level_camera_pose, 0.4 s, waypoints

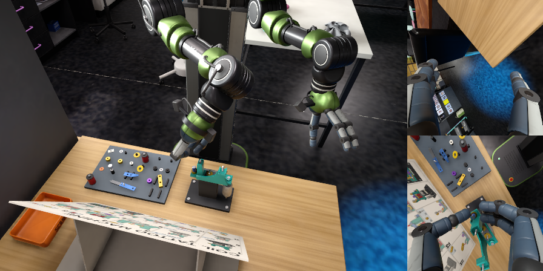R -34 530 448, -22 97 11, 66 6 75, 14, tips 0 -16 130, 12 15 131, -12 15 131. L 343 525 480, 20 72 -66, -21 69 69, 126, tips 0 75 145, 12 -74 147, -12 -74 147. Base. Camera 1533, 1 72 69, 100 -1 0
R491633362478597511566506575014t500500500i500500500m500500500 L586631370520572434479569569126t500500500i500500500m500500500 B500500500

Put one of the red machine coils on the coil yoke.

R457654383495600496567506574014m500499500 L586631370521572434479569569126
